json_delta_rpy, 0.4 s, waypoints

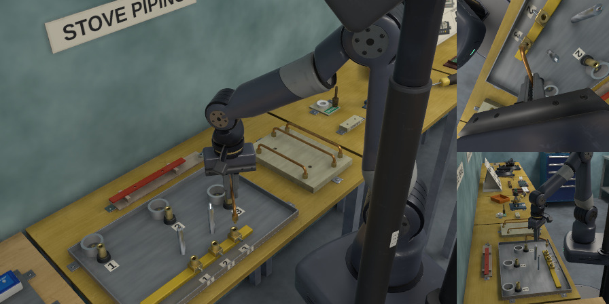R 326 236 98, 0 -1 -100, 35 94 -1, 5. Base. Camera -467 599 842, 74 -34 -59, -45 -89 -5

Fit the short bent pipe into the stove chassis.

{"arm": {"position": {"x": 1.2, "y": 3.9, "z": -22.8}, "rotation": {"roll": -0.1, "pitch": 0.1, "yaw": 0.0}, "grip": 0.00}, "base": {"forward": -0.1, "left": -0.2, "turn_left": 0.0}}
